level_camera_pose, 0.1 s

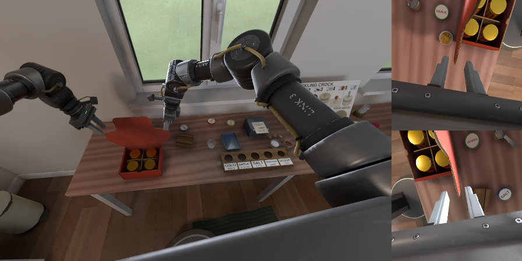R -143 526 477, -30 95 -3, -10 0 100, 30. L -440 526 450, 31 95 3, 9 0 -100, 30. Base. Camera 762, 0 77 64, 100 0 0
R464632369470595497490500600030 L390631362531595503509500400030 B500500500

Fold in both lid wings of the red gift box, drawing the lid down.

R464632369470595497491500600030 L390632363
